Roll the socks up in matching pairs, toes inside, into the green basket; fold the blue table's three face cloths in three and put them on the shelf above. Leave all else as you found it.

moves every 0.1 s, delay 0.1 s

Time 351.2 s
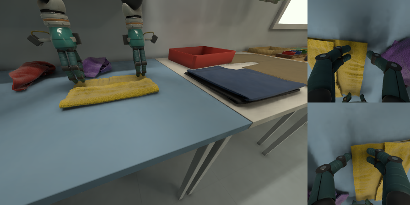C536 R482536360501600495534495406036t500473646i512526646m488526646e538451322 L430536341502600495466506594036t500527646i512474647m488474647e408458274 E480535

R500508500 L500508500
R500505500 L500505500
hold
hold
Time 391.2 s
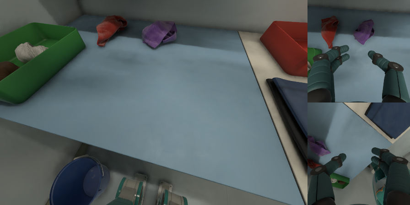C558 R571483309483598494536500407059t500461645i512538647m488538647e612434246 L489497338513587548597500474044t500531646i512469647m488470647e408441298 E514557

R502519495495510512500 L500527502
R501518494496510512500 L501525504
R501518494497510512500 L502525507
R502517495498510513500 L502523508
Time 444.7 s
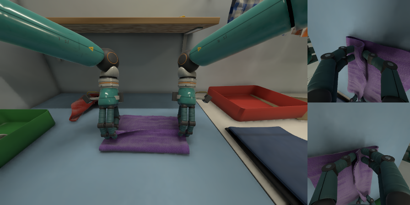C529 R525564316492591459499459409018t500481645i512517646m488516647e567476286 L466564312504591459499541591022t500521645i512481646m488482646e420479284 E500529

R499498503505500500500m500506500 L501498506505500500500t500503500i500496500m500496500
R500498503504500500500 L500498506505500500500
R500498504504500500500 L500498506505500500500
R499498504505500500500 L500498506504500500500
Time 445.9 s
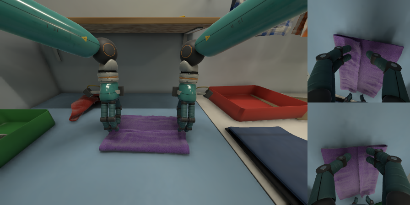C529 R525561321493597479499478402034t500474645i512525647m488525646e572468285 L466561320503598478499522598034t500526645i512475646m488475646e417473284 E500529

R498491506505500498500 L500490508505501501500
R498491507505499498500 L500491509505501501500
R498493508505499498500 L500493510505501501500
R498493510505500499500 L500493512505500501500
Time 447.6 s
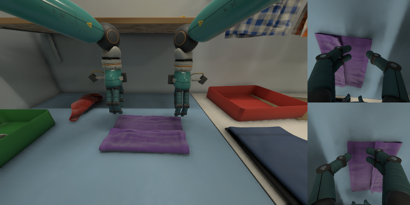C529 R524554334500600495499495400034t500474645i512525647m488525646e567462286 L466554336500600494501506600034t500526645i512475646m488475646e421469285 E500529

R500506504500503500500 L501506505500501500500
R500507505500504500500 L501508506
R500509505500503500500 L501509506
R501509505500503500500 L501510506
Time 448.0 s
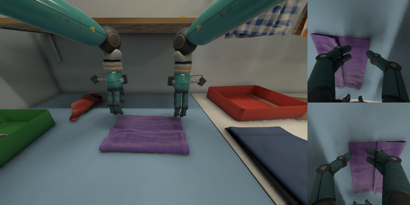C529 R524556336499600494495494400034t500474645i512525647m488525646e565466286 L466557338500600494502506600034t500526645i512475646m488475646e424472286 E500529

R500509504 L501510506501501500500
R500510503500502500500 L501511504
R500511503500502500500 L500511503
R500511502 L500511503
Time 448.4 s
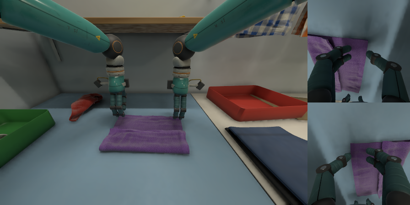C529 R524560337499600494492494401034t500474645i512525647m488525646e564469286 L467560340500600495503505600034t500526645i512475646m488475646e427475286 E500529

R500511501 L500511502
R501511501 L500511501
R500510500500501500500 L500511500
R500509500 L500509500
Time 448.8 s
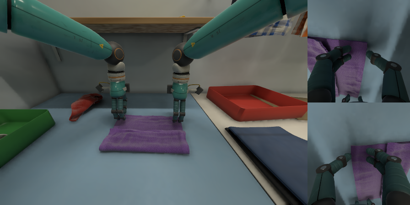C529 R524565338499600494491494401034t500474645i512525647m488525646e562473286 L467565341500600495503505600034t500526645i512475646m488475646e429479286 E500529

R500507500 L500507500
R500505500 L500505500
R500504499
Rm500499500
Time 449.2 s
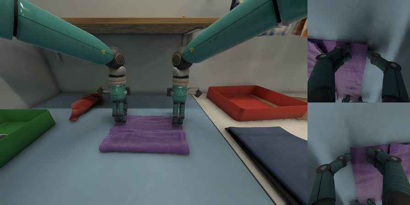C529 R524567338499600494490494401034t500474645i512525647m488526646e562475286 L467568341500600495503505600034t500526645i512475646m488475646e430481286 E500529

hold
hold
Rt500503500i500496500m500496500 L500501499t500496500i500503500m500503500
R500503498t500504500i500495500 L500501499499500500500t500495500i500504500m500504500
R500503497m500496500 L500501498m500504500
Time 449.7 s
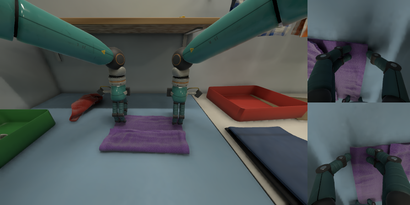C529 R524567338499600495490495401032t500475645i512524646m488524646e562475286 L467568341500600495503505600031t500524645i512477646m488477646e430481286 E500529

R500503496499500500500t500504500i500495500m500496500 L500501498t500495500i500504500m500504500
R500503496t500504500i500496500m500496500 L500501497m500504500
R500503496499500500500i500496500m500496500 L500501497499500500500t500496500i500504500m500504500
R500503496t500504501i500496501m500496501 L500501497t500496501i500503501m500504501
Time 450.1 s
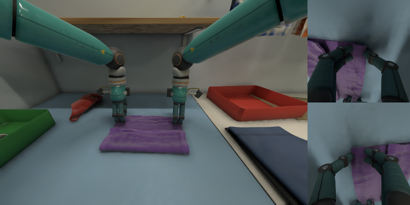C529 R524567337499600494490494401024t500478645i512519646m488519646e562474286 L467568340500600494503506600022t500519645i512481646m488481646e429481286 E500529

R500503496498500500500i500496501 L500501497499500500500t500496500i500503501m500504501
R500503496t500504500i500496500m500496500 L500501497t500495500i500503501m500504500
R500504495t500506500i500495500m500495500 L500501497499500500500t500494500i500504500m500505500
R500504495i500494500m500495500 L500501497i500504500m500505500
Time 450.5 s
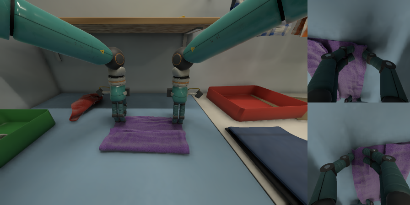C529 R524567336499600493490493401015t500482646i512514647m488514646e563474286 L467568338500600493503507600012t500515646i512485646m488486647e429480286 E500529

R500503496t500505500m500496500 L500501496499500500500t500494499i500505500m500505500
R500503496498500500500t500505500i500495500m500496500 L499502497t500499499i500506500m500506500
Rt500505500i500495500m500496501 L499502498m500506500
Rt500506500i500495500m500496501 Li500504499m500506499
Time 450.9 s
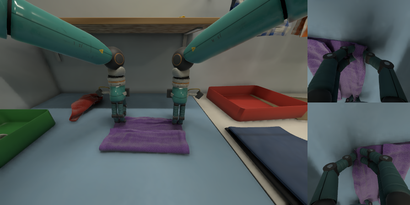C529 R524567334499600492490492401005t500487646i512508647m488509646e563473286 L467568337500600492503508600009t500514647i512486648m488489647e428480286 E500529

Rt500506500i500494500m500495500 Li500502499m500507499
Rt500502499i500494499m500493499 Lm500507499
Ri500498499m500492499 Lm500507499
Rt500508497i500495498m500495498 Lt500494498i500505499m500504498
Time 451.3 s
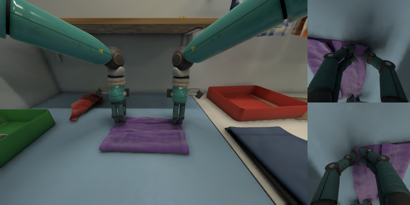C529 R524567334499600491490491401002t500487647i512506647m488506648e563473287 L467568337500600491503509600009t500516647i512488647m488494648e428480286 E500529

Rt500512496i500493497m500494497 Lt500491497i500507498m500506497
Lt500490496i500508497m500506496
Rm500493497 L500501501
R500502499 L500500501
R501501499 L499498501i500505498m500506498
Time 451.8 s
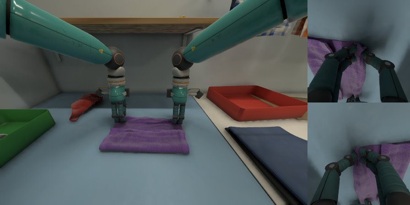C529 R524567334499600491490491401001t500489647i512506647m488507647e563473287 L467568337500600491503509600004t500513645i512490646m488494647e428480286 E500529

R501500499 L499497501
R501499499 L500497500
R501498500 L500497500
R500497500501499500500e499494500 L500496500
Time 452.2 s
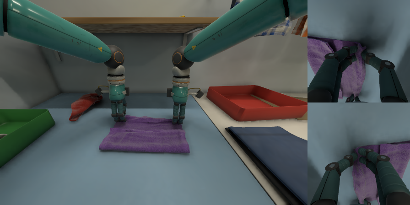C529 R524566334499600491490491401000t500489647i512506648m488507648e564473286 L467567336500600492503508600004t500513645i512490646m488494647e427479285 E500529

R500496499i500492497 L500496499501500500500
R499494498503499500500 L499494497503499500500
R499493496504498500500 L499493496504499500500
R499491495505498500500 L499491495505499500500
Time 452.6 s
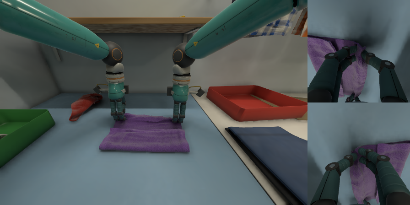C529 R524563333499600496492495400000t500489647i512506648m488507647e565467286 L467564336500600495502505600004t500513645i512490646m488494647e423475285 E500529

R499492495505498500500 L499491494505499500500e488484498
R499492494505498499500 L499491493505500500500
R500492493505498499500 L499491493505500500500
R499493493505499500500 L499493492505499500500
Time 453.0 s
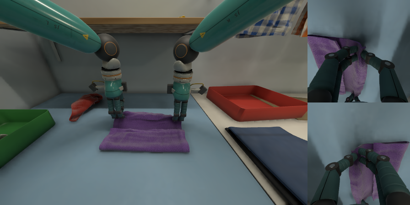C529 R523560331500600503495503400000t500489647i512506648m488507647e568462286 L466560333500600503502497600004t500513645i512491646m488494647e419470284 E500529

R500493493505500500500 L500493492505499500500
R500494492505500500500 L500493491505500500500
R500494491505499500500 L500493491505500500500
R500495490505499500500 L500494490505500500500
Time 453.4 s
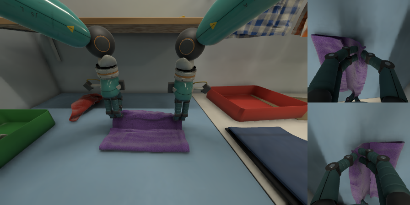C529 R523557328500599511495511401000t500489647i512506648m488507647e570455285 L466557330500599511501489599004t500513645i512491646m488494647e414465283 E500529

R499495491505500500500 L500495490505500500500
R500496491505500500500 L500495490505500500500
R500496490505500500500e495484497 L500496489505500500500
R500497490505500500500e496486497 L500497489505500500500
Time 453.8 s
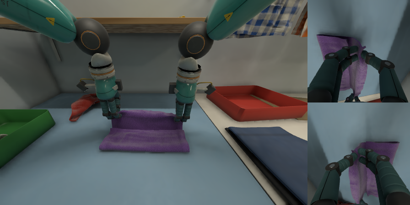C529 R523555324500598519496519402000t500489647i512506648m488507647e570449284 L466554326500598518501482598003t500513645i512491646m488494647e410461281 E500529

R500498489505500499500e499491498 L500497489505500500500
R501499489505501499500e502496499 L500499489505500500500
R500500490505501500500e503497499 L500501488505500500500
R499501490505500500500e501498499 L500502488506500501500
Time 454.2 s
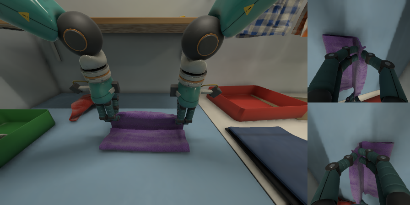C529 R523554320501596526495526404000t500489647i512506648m488507647e569444283 L466553321500597526501474597003t500513645i512491646m488494647e408458280 E500529

R500503489506500500500e499498500 L500503489506500500500e498498499
R500503489506500500500e498499500 L500504489505500500500
R500504490505500500500e498502501 L500505489505500500500
R500504491505500500500e499503501 L500504489505500500500
